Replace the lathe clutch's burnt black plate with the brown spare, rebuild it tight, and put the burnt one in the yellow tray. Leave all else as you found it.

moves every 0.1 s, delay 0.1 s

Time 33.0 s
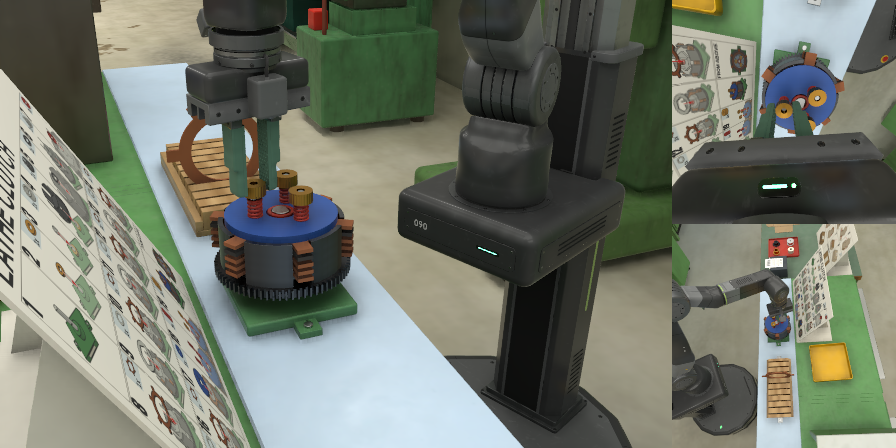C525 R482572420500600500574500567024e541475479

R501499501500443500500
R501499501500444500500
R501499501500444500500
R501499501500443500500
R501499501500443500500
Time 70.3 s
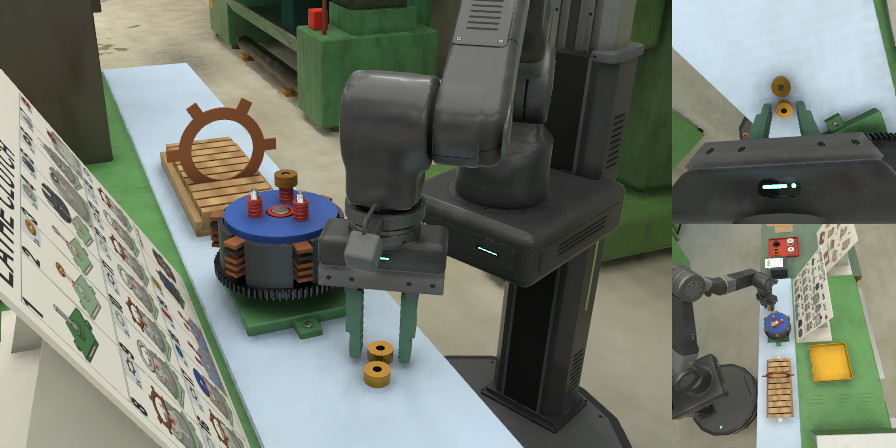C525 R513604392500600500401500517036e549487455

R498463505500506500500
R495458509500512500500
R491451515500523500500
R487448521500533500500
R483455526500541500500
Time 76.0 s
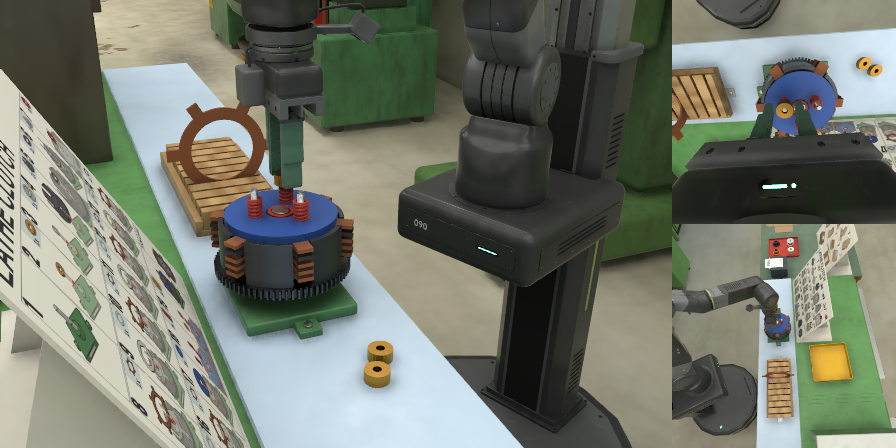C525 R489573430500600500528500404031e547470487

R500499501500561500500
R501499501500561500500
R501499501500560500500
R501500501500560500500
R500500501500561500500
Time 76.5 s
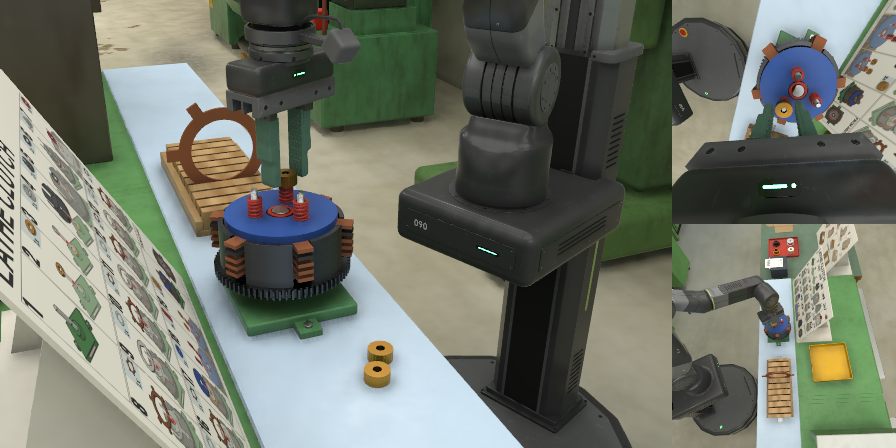C525 R489573429500600500426500433031e547470487

R500499501500561500500
R501499501500560500500
R501499501500560500500
R501499500500560500500
R500499500500561500500
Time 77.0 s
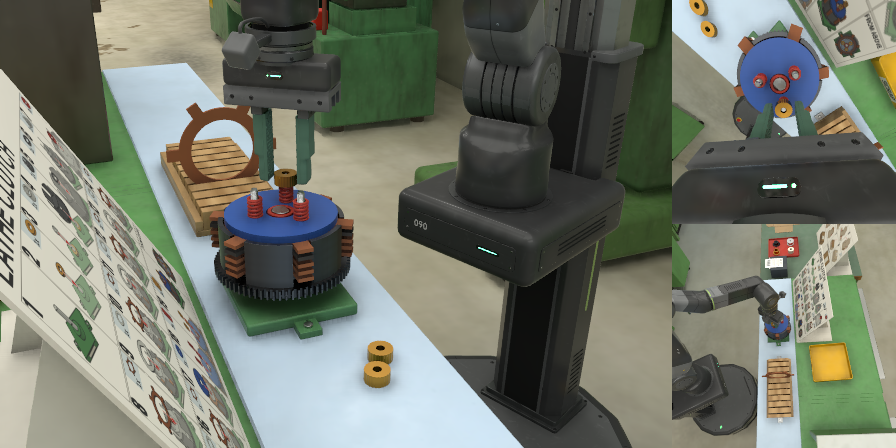C525 R489573430500600500407500537031e547470487

R500500501500561500500
R500500501500560500500
R501499501500560500500
R501499501500561500500
R501499501500561500500
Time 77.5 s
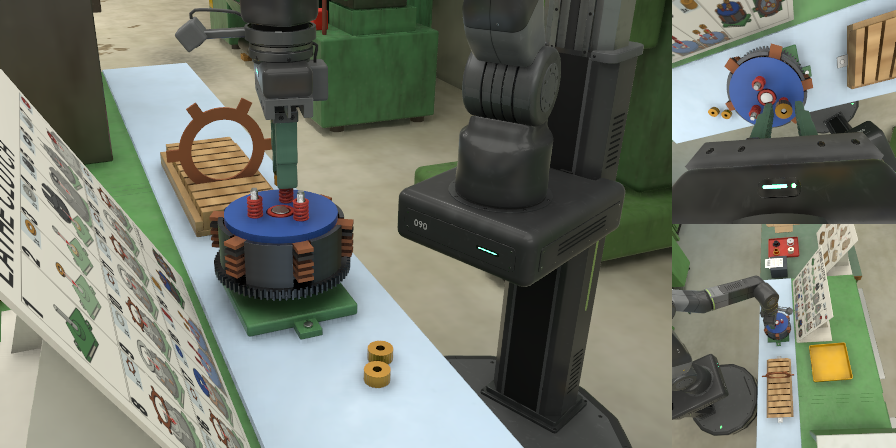C525 R489573429500600500493500600031e547470487

R500500501500560500500
R500499501500560500500
R501499501500560500500
R501499501500561500500
R501500500500561501500
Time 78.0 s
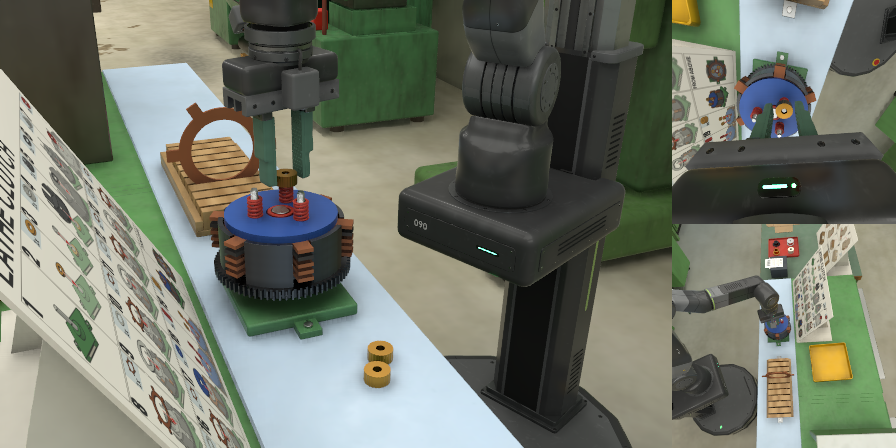C525 R489573430500600500587499550031e547470487

R500500500500560501500
R501499501500556500486
R500499501499536500500
hold
R501499501500502500500
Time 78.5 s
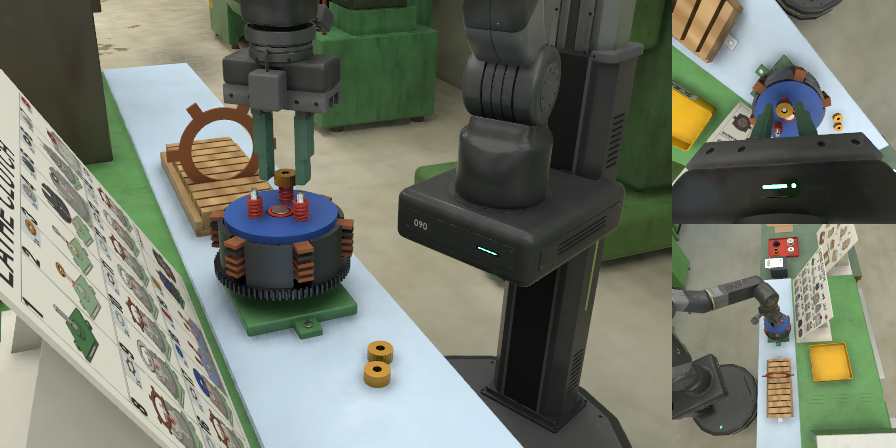C525 R489573429500600500594500465025e547470487

hold
hold
R500499501500496500492
R500499501500475500500
R500499501500452500500
R500499501500442500500
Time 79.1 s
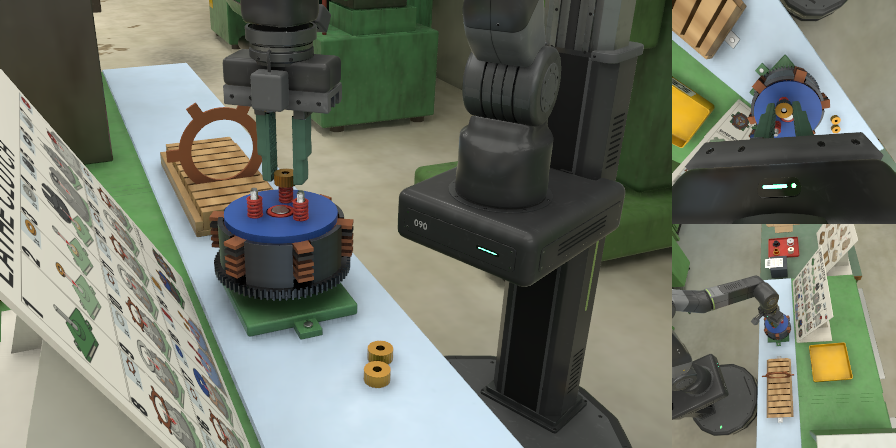C525 R489573429500600500598500479024e547470487

R500499501500440500500
R500499501500439500500
R500499501500439500500
R500499501500440500500
R500499501500440500500
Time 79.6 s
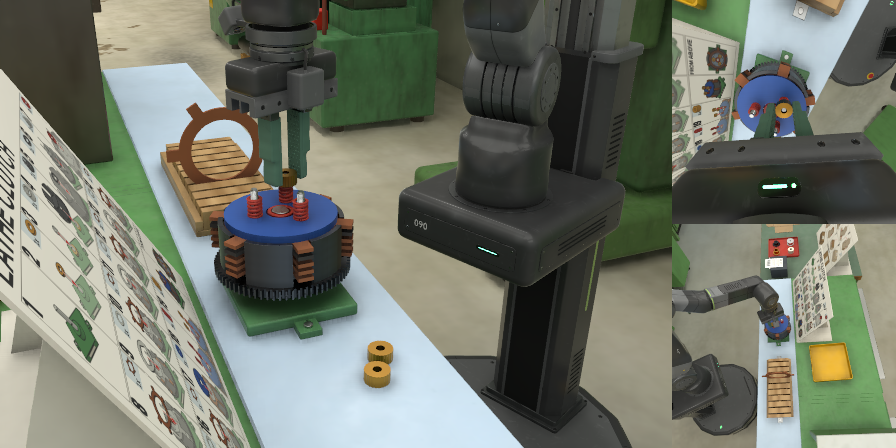C525 R489573429500600500571500570024e547470487

R500499501500439500500
R500499501500439500500
R500499501500440500500
R500499501500440500500
R500499501500439500500
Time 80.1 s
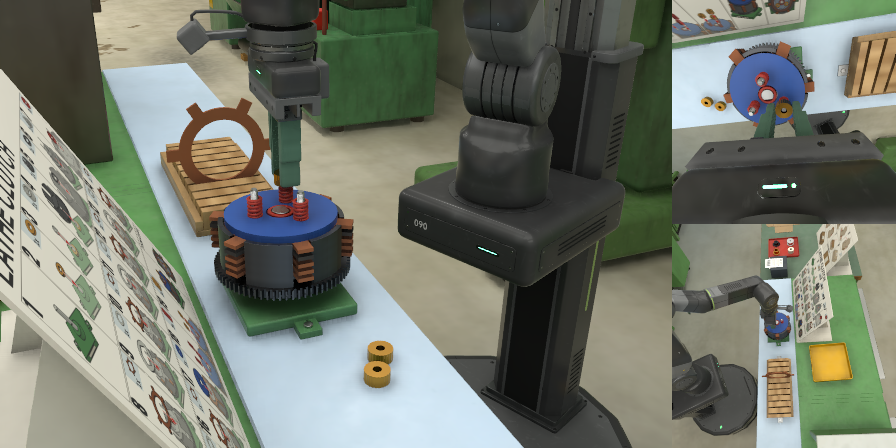C525 R489573429500600500458500591024e547470487

R500499501500439500500
R500499501500440500500
R500499501500440500500
R500499501500439500500
R500499501500439500500
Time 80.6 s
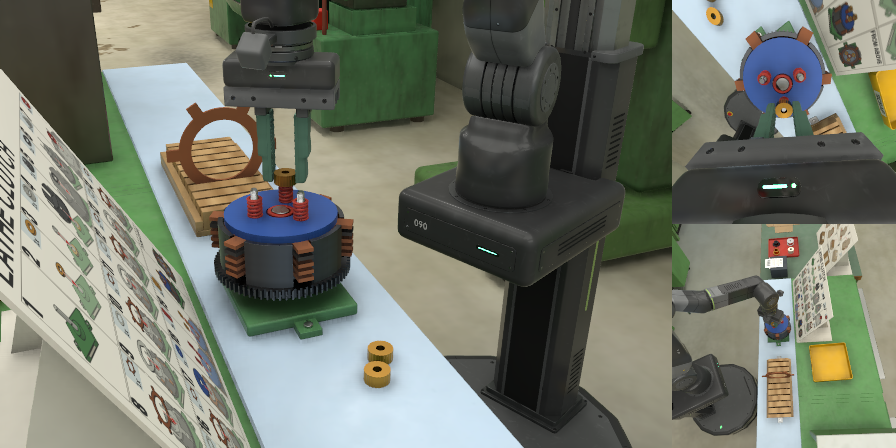C525 R489573429500600500401500513024e547470487

R500499501500439500500
R500499501500440500500
R500499501500440500500
R501499501500439500500
R501499501500439500500
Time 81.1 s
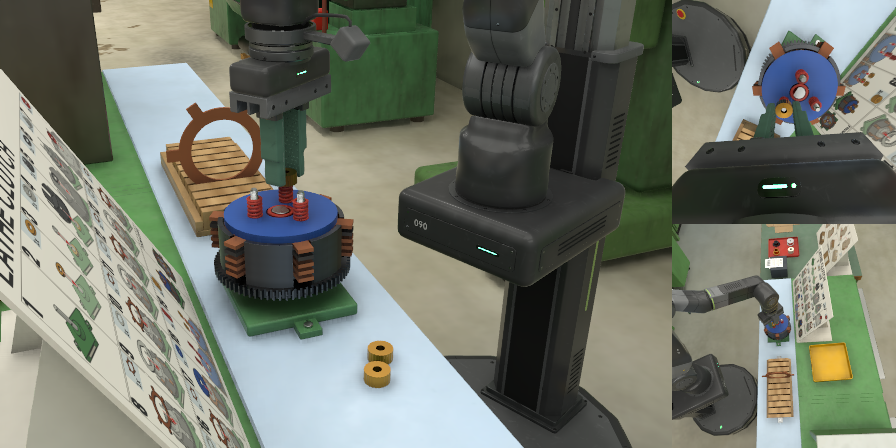C525 R489573429500600500455500411024e547470487

R500499501500440500500
R500499501500440500500
R500499501500444500510
R501499501500465500507
R501499501500486500500
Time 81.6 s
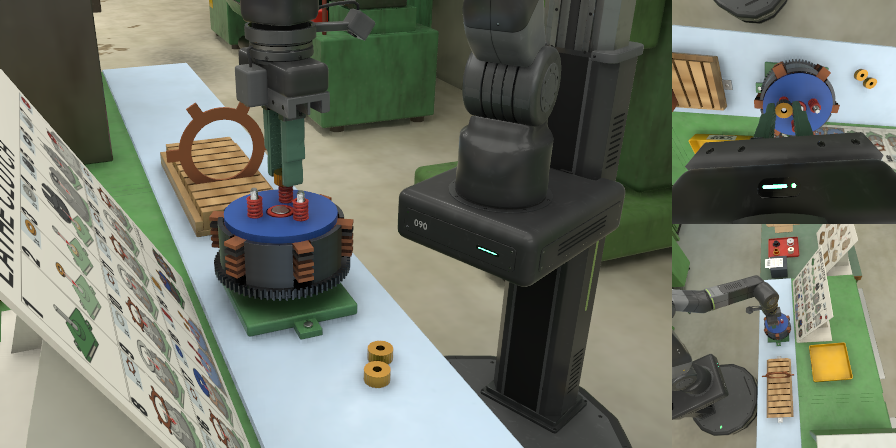C525 R489573429500600500559500419024e547470487

hold
hold
R500499501
hold
hold
hold
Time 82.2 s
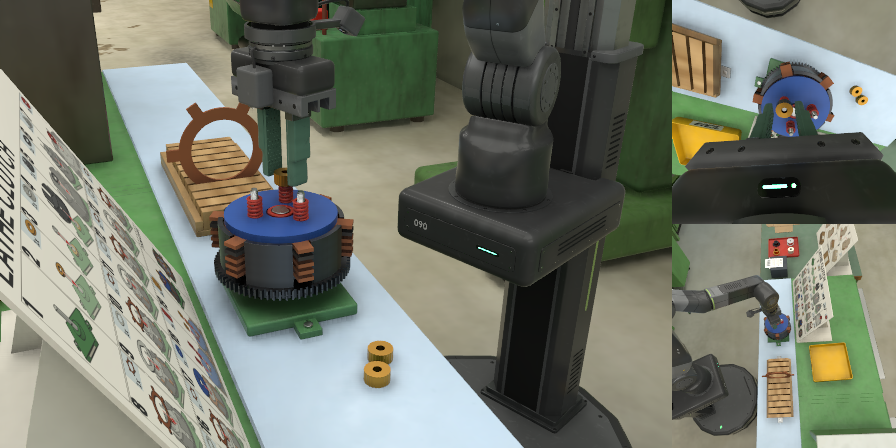C525 R489573429500600500569500427031e547470487

R501500501500525500500
R501500501500550500500
R501499501500560500500
R500499501500560500500
R500499501500560500500
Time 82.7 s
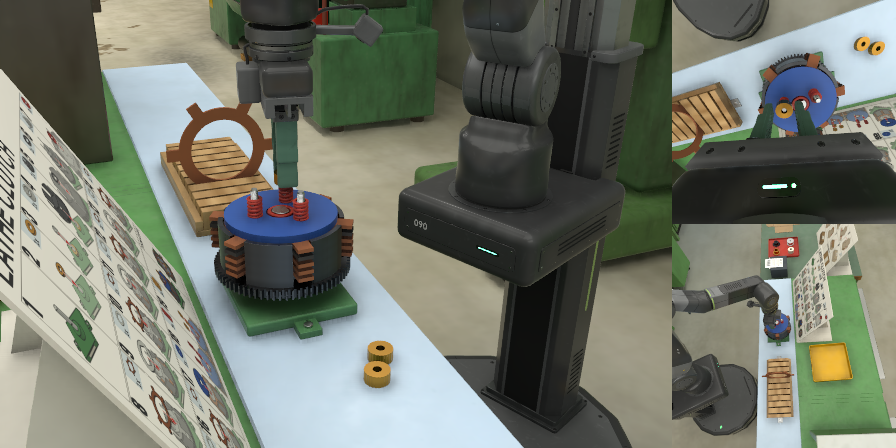C525 R489573429500600500506500400031e547470487

R500499501500561500500
R501499501500561501500
R501500501500560500500
R501500500500560500500
R500499500500561500500
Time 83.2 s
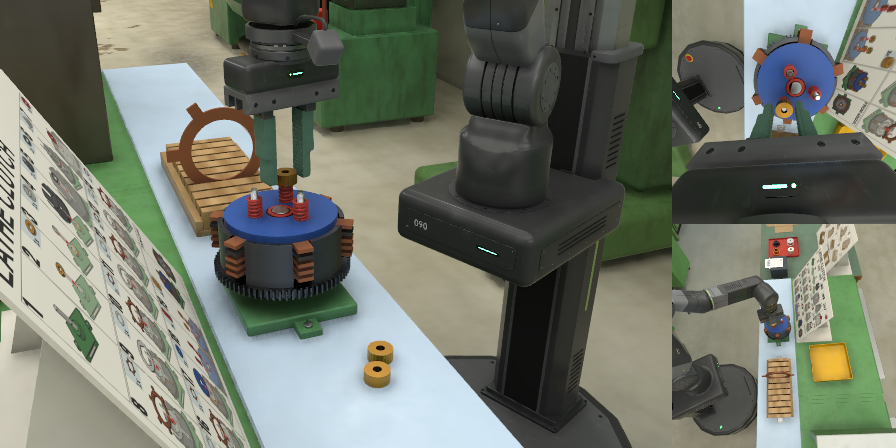C525 R489573430500600500419500441031e547470487

R501499501500561500500
R501499501500560500500
R500499501500560500500
R500499501500561500500
R500500501500561500500
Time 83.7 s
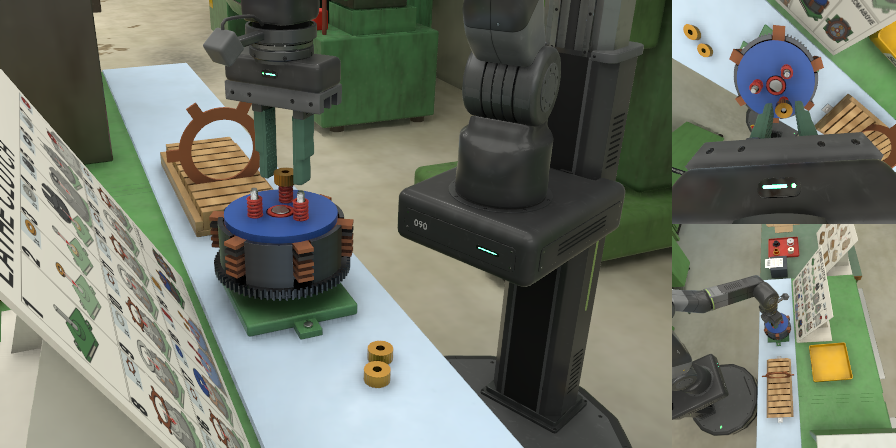C525 R489573429500600500418500557031e547470487

R501500501500560500500
R501499501500560500500
R501499501499560500500
R500499500499561500500
R500499501500561500500
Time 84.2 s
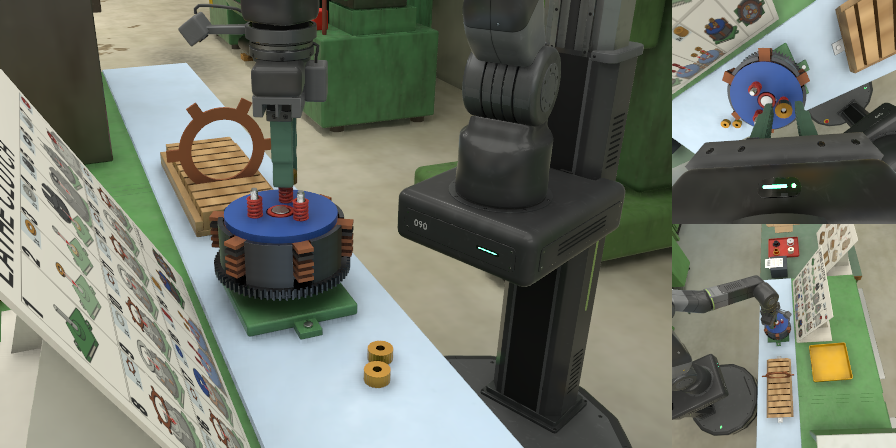C525 R489573429500600500515500599031e547470487

R501499501500560500500
R501500501500560500500
R501500501500561500500
R500499501500561500500
R500499501500560500500
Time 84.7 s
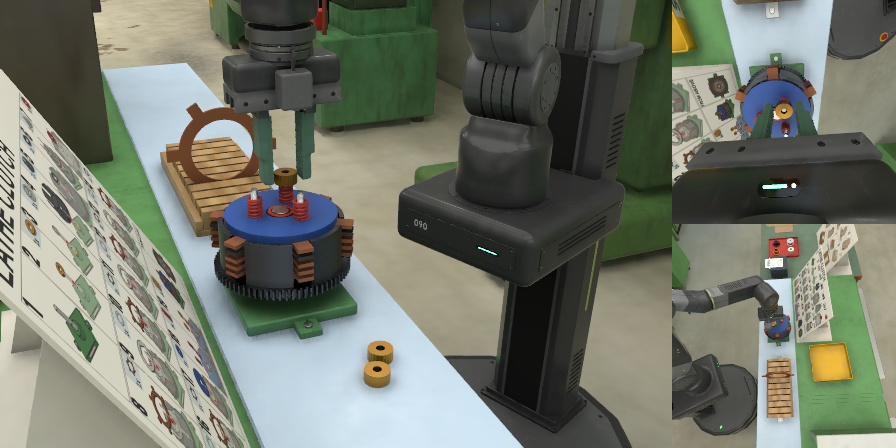C525 R489573430500600500596500528031e547470487

R500499501500556500486
R501500500500536501500
hold
R501499501
hold
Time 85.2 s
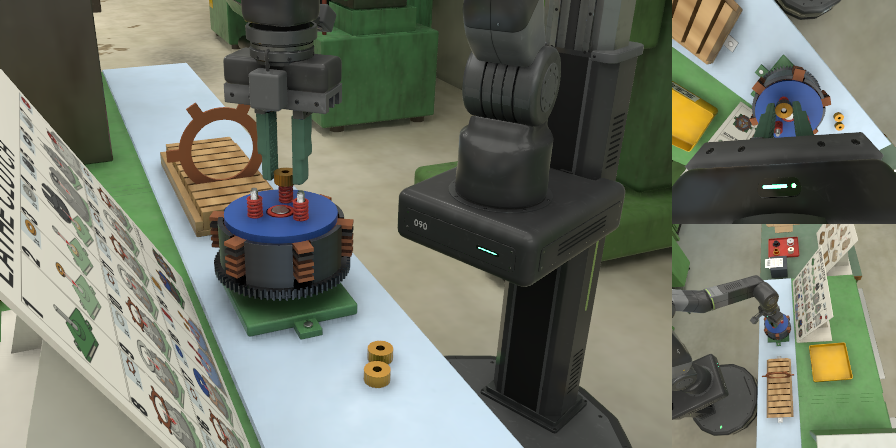C525 R489573429500600500593500464024e547470487

hold
R500499501500496500492
R500499501500475500500
R500499501500453500500
R500499501500442500500
R500499501500440500500
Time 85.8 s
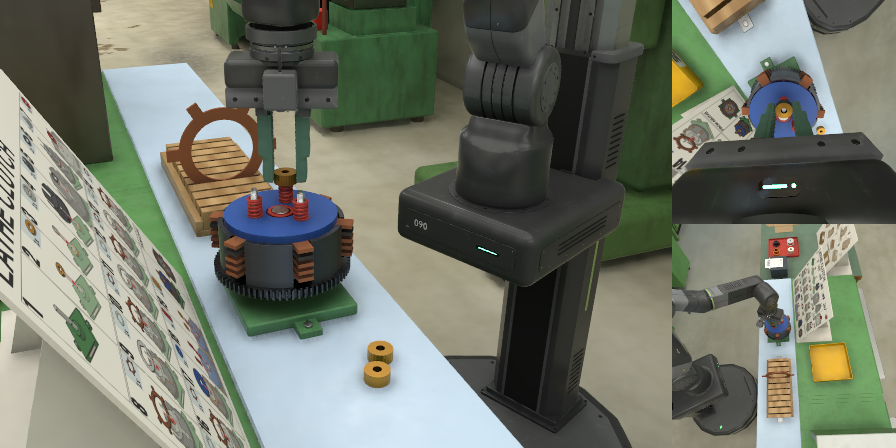C525 R489573429500600500600500499024e547470487

R500499501500440500500
R500499501500439500500
R500499501500439500500
R500499501500440500500
R500499501500440500500
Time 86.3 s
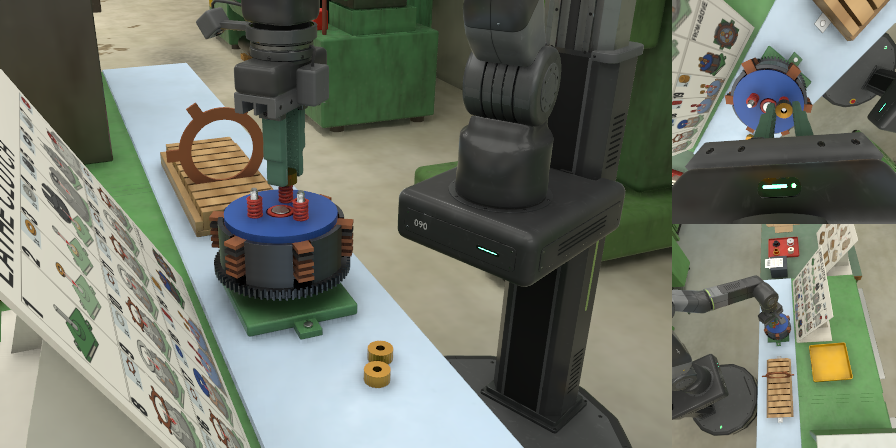C525 R489573429500600500534500594024e547470487

R500499501500439500500
R500499501500439500500
R500499501500440500500
R500499501500440500500
R500499501500439501500
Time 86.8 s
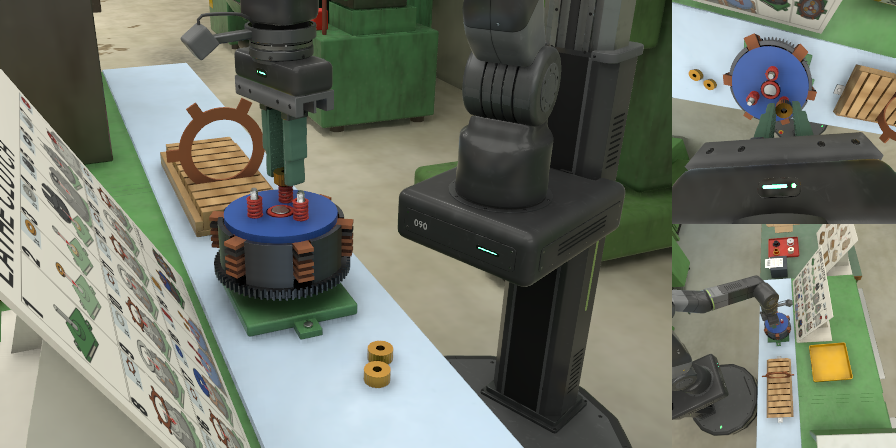C525 R489573429500600500430500572024e547470487

R500499501500439501500
R500499501500439500500
R500499501500440500500
R500499501500440501500
R500499501500439501500
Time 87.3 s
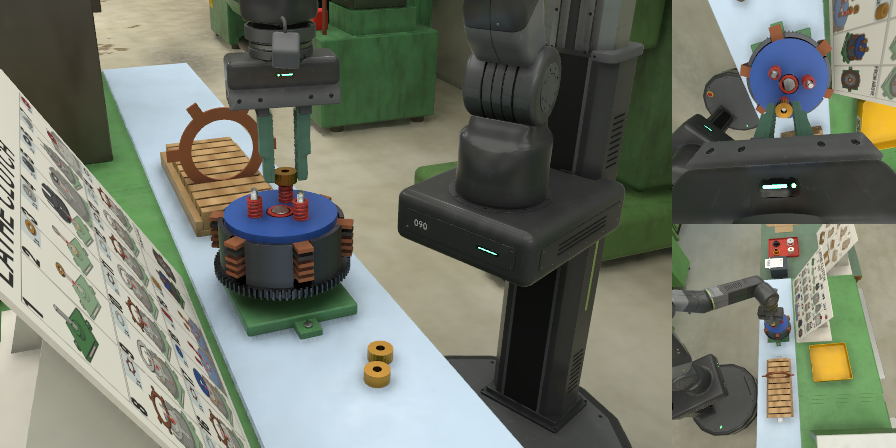C525 R489573429500600500402500479024e547470487

R500499501500439500500
R500499501500440500500
R500499501500440500500
R501499501500439500500
R501499501500439500500
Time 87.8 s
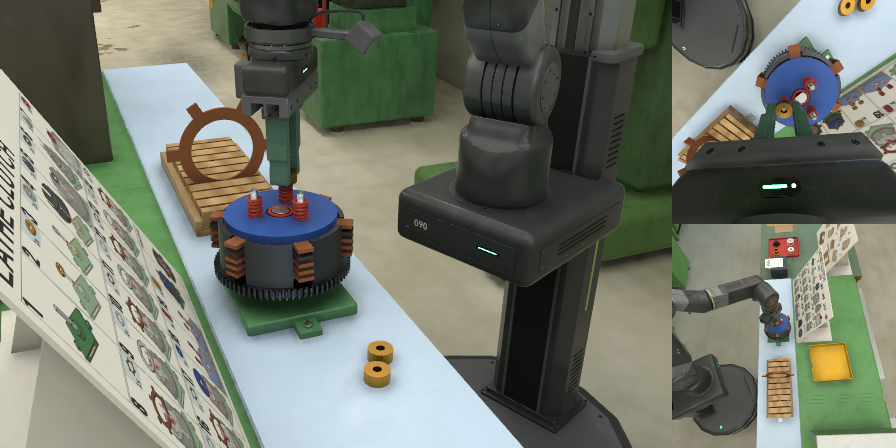C525 R489573429500600500487500401024e547470487

R501499501500440500500
R500499501500445500510
R500499501500465500508
R500499501500486500500
hold
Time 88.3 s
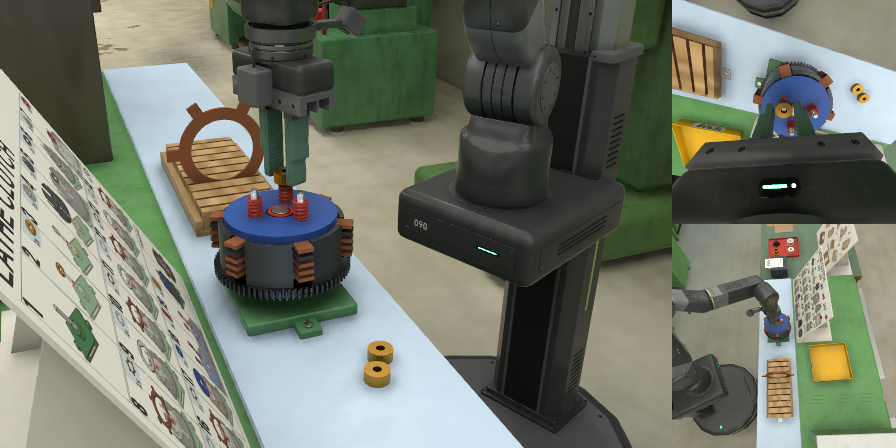C525 R489573429500600500568500426033e547470487

R501499501
hold
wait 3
R501499501499525500500
R500499501499550500500
R500499501500559500500
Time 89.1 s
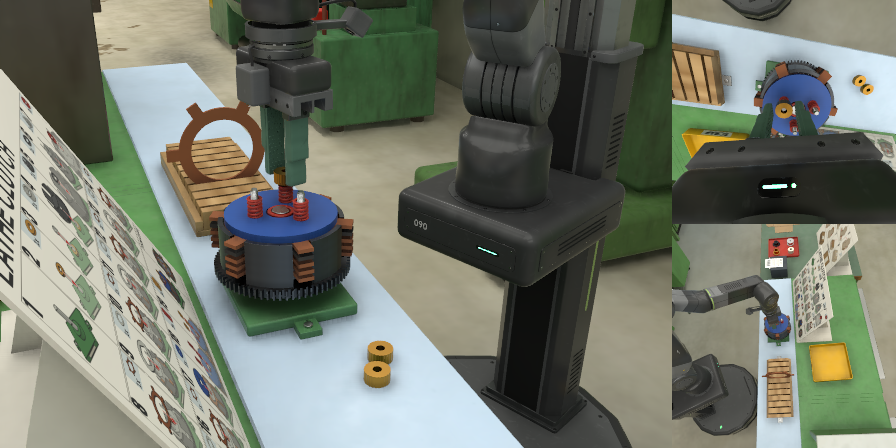C525 R489573429500600500558500418032e547470487

R500500501500560500500
R501500500500561500500
R501499501500561500500
R501499501500560500500
R500499501500560500500
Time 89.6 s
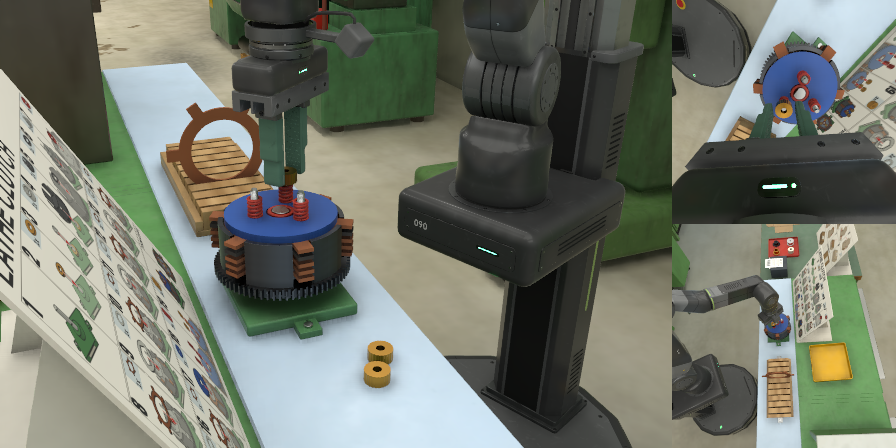C525 R489573429500600500443500418032e547470487

R500499501500560500500
R501500501500561500500
R501500501500561500500
R500499500500560500500
R500499501500560500500
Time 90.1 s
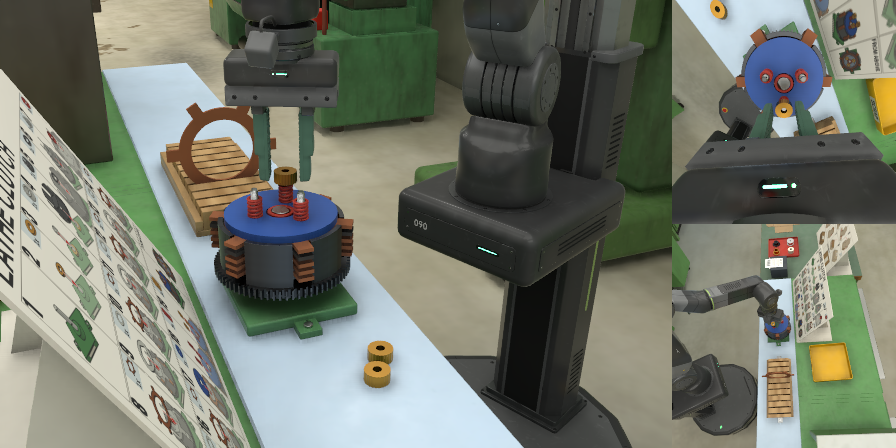C525 R489573430500600500400500505032e547470487

R501499501500561500500
R501499501500561500500
R501499501500560500500
R500500501500560500500
R500500501499560500500
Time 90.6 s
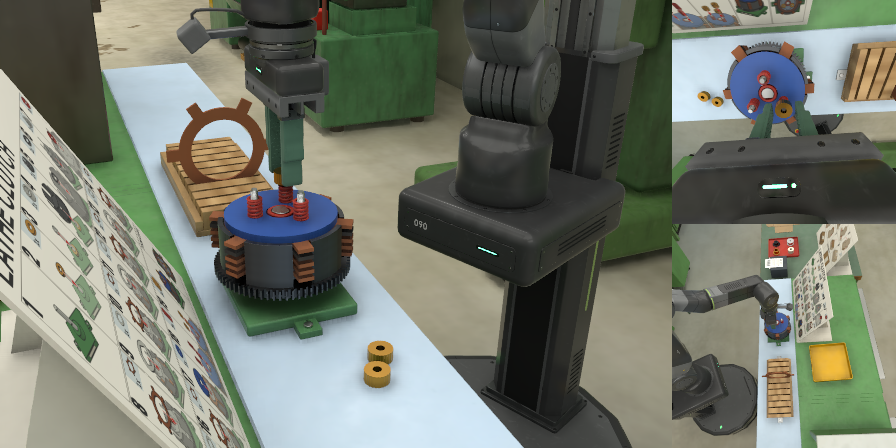C525 R489573430500600500471500596032e547470487

R500499501499561500500
R501499501500561500500
R501499500500560500500
R501499500500560500500
R500499501500561500500
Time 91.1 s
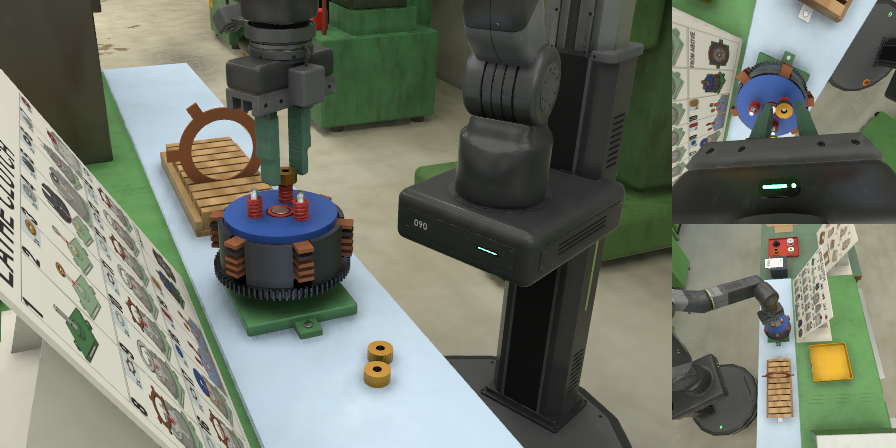C525 R489573429500600500574500568032e547470487

R500500501500561500500
R501500501500560500500
R501499501500556500486
R501499501500536501500
hold
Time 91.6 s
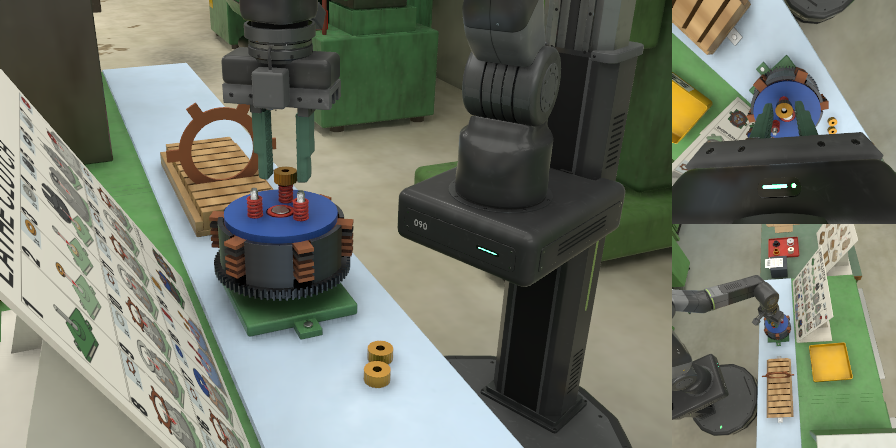C525 R489573429500600500595500469032e547470487

hold
hold
hold
R500499501500496500492
R500499501500475500500
R500499501500453500500
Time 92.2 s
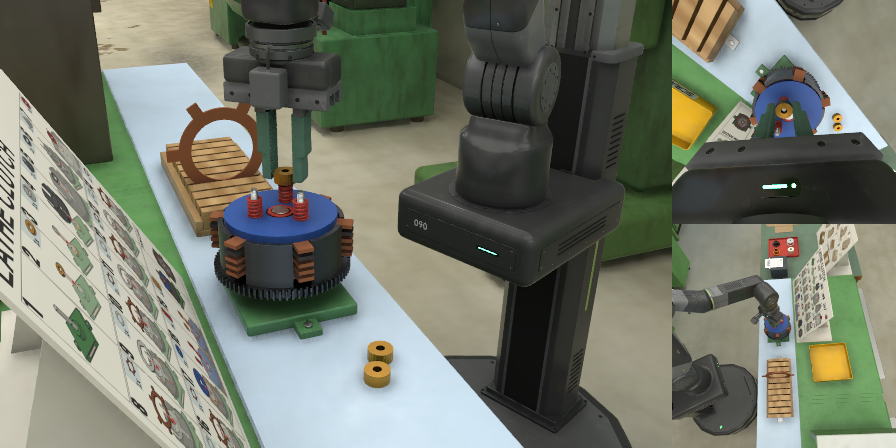C525 R489573429500600500596500471024e547470487

R500499501500442500500
R500499501500440500500
R500499501500439500500
R500499501500439500500
R500499501500440500500
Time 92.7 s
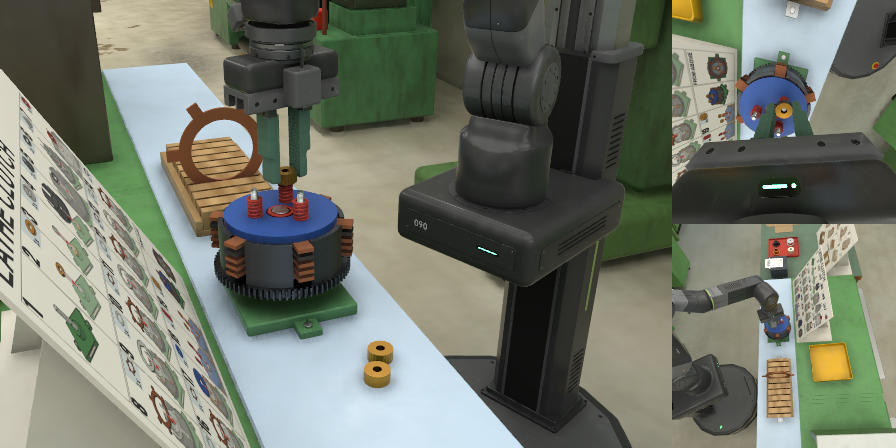C525 R489573429500600500571500570024e547470487

R500499501500440500500
R501499501500439500500
R501499501500439500500
R500499501500440500500
R500499501500440500500
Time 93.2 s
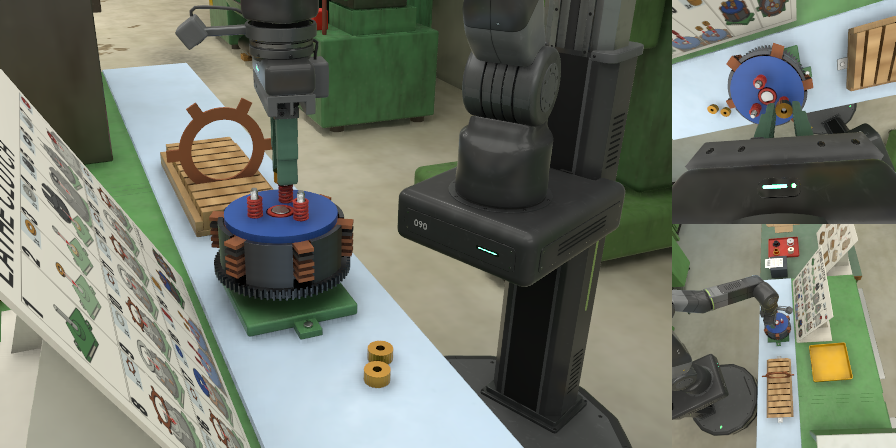C525 R489573429500600500478500598024e547470487

R500499501500439500500
R500499501500439500500
R500499501500440500500
R500499501500440500500
R500499501500439501500
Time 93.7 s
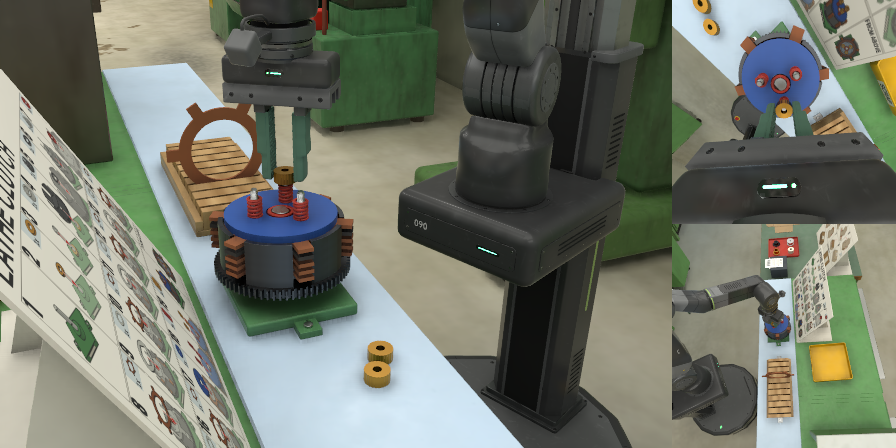C525 R489573429500600500401500513024e547470487

R500499501500439501500
R500499501500440500500
R500499501500440500500
R500499501500439501500
R500499501500439501500
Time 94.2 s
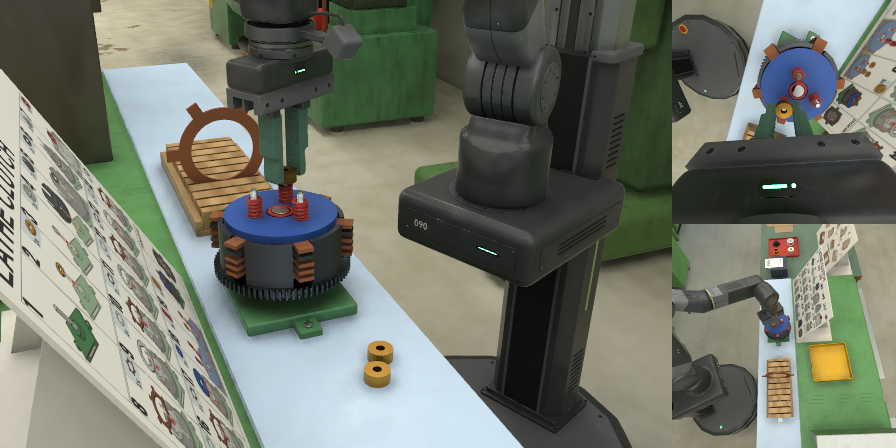C525 R489573429500600500436500423024e547470487

R500499501500439500500
R500499501500440500500
R500499501500440500500
R500499501500444500510
R500499501500465500508
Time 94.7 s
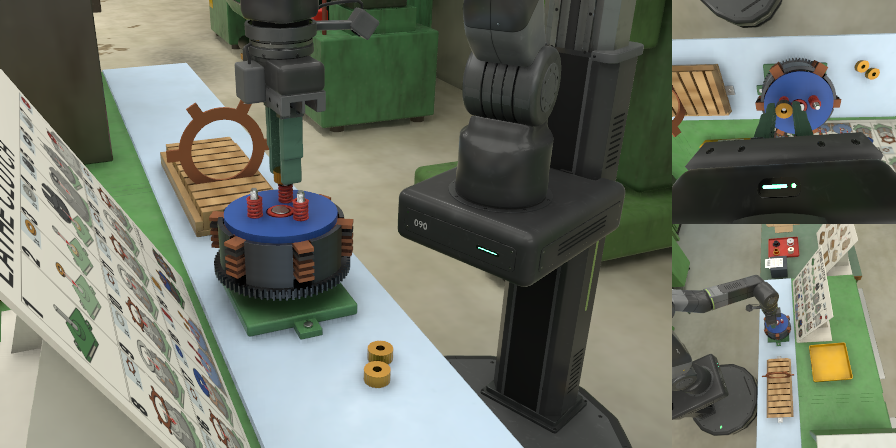C525 R489573429500600500551500414024e547470487

R500499501500486500500
hold
hold
hold
hold
hold
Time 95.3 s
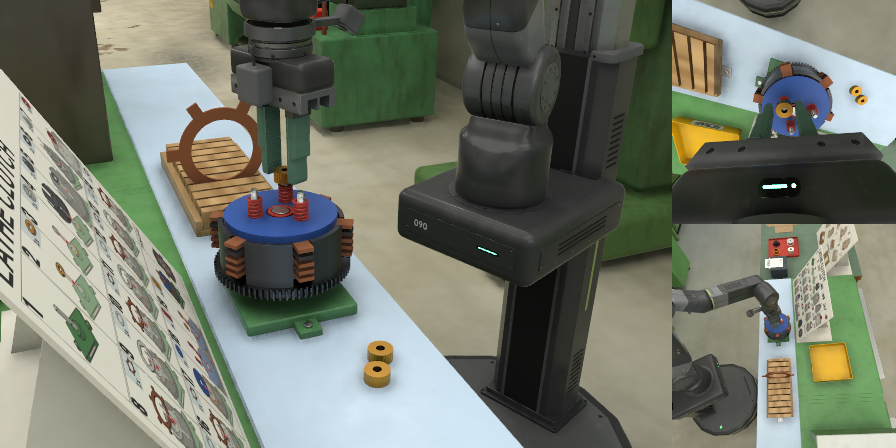C525 R489572429500600500569500427032e547470487

R501499501500525500500
R501499501500550500500
R500499501500560500500
R500500501500560501500
R501500501500560501500
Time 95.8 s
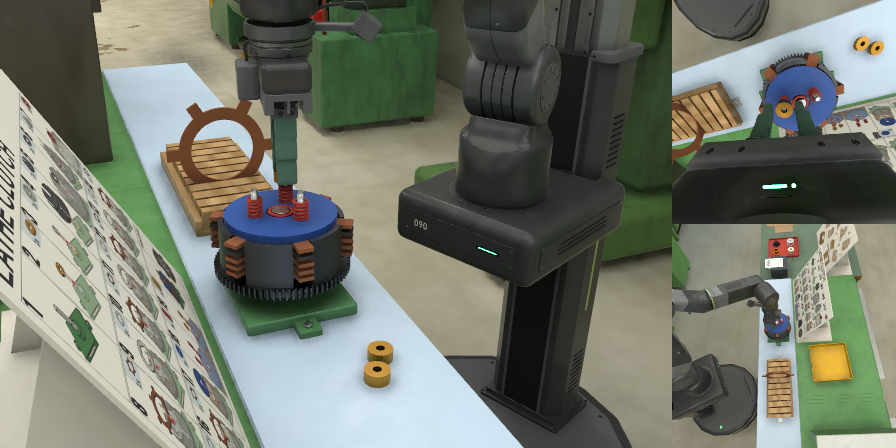C525 R489572430500600500506500400032e547470487

R501499500500561500500
R500499500500561500500
R500500501500561500500
R501499501500560500500
R501499501500560500500
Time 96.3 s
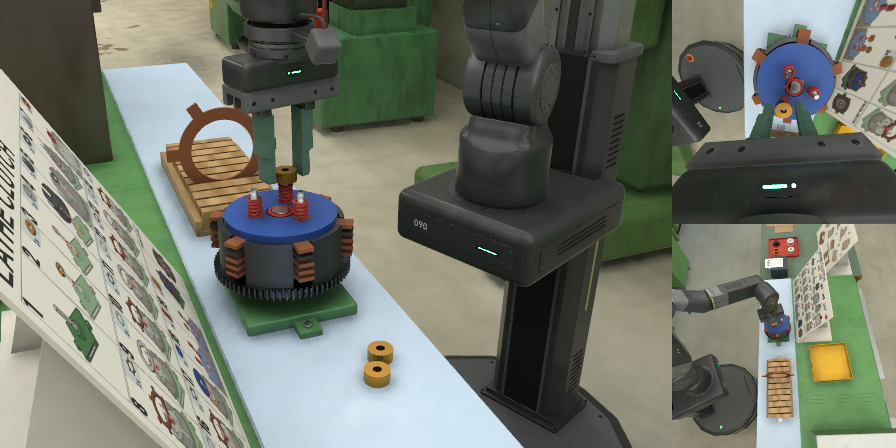C525 R489573429500600500413500451032e547470487

R501499501500560500500
R501500501500561500500
R500499501500561500500
R500499501500560500500
R500499501500560500500
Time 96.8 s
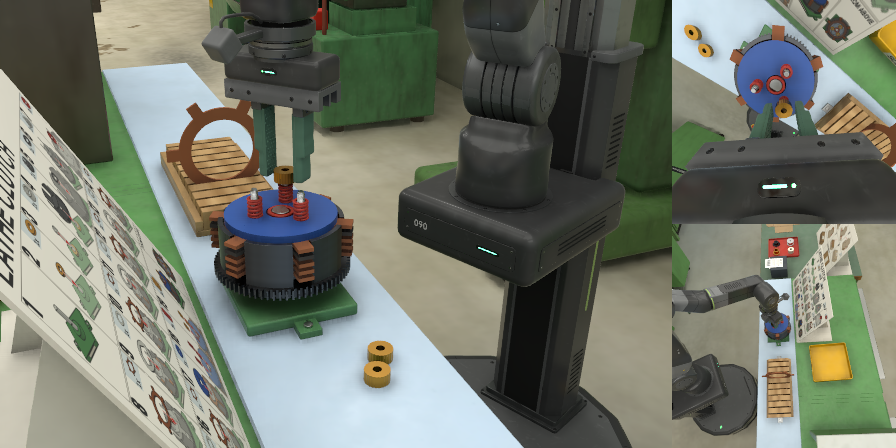C525 R489572429500600500412500548032e547470487

R501500501500561500500
R501500501500561500500
R501499501500560500500
R500499500500560500500
R500499500500560501500
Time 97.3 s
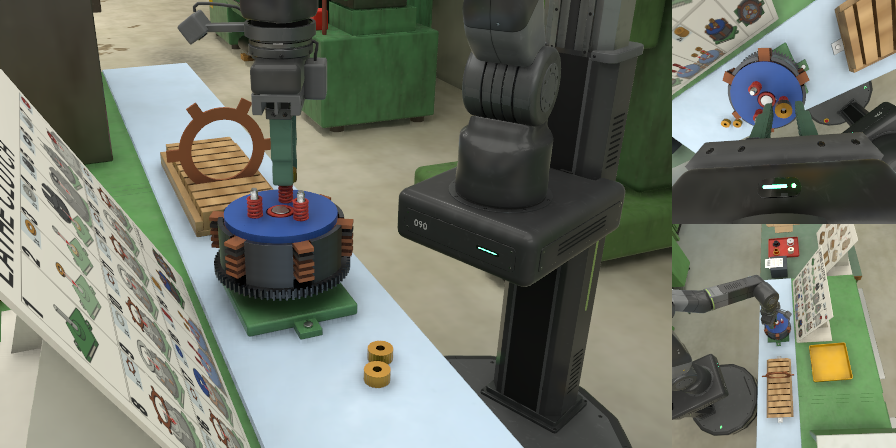C525 R489572430500600500516500599032e547470487

R500500501500561500500
R501499501500561500500
R501499501500560500500
R501499501500560501500
R500499501500561501500
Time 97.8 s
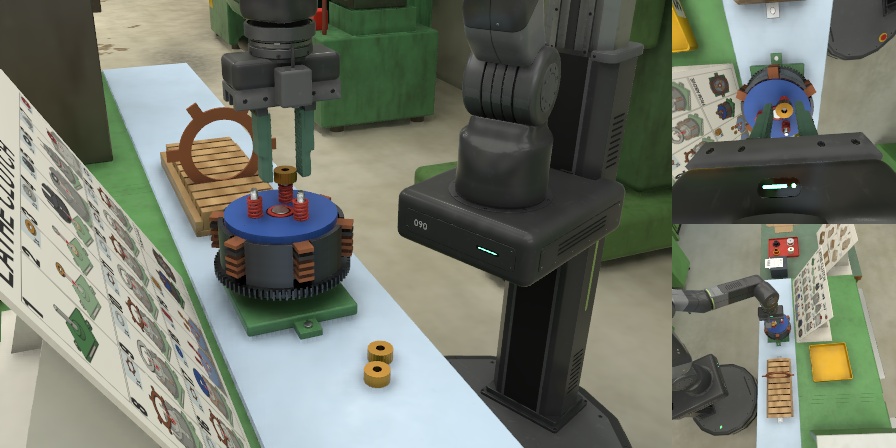C525 R489572429500600500596500529032e547470487

R500499501500557500486
R501500501499535500500
R501500501499513500500
R501499501500502500500
hold
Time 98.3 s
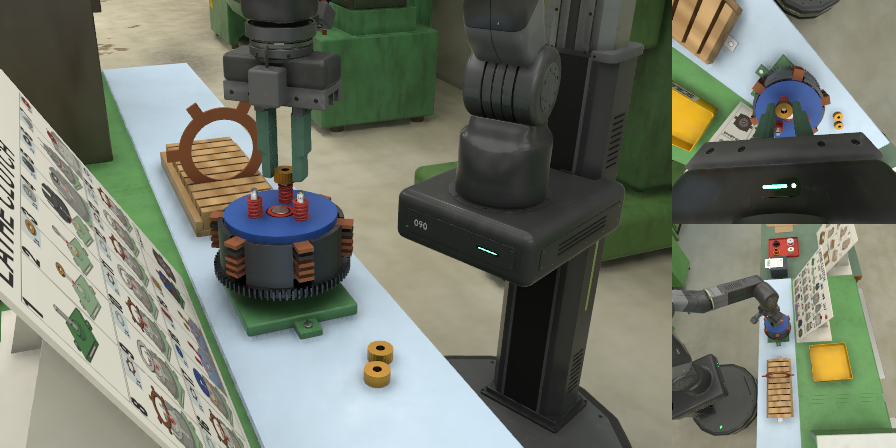C525 R489573429500600500593500464024e547470487

hold
R500499501500496500492
R500499501500477500500
R500499501500456500500
R500499501500445500500
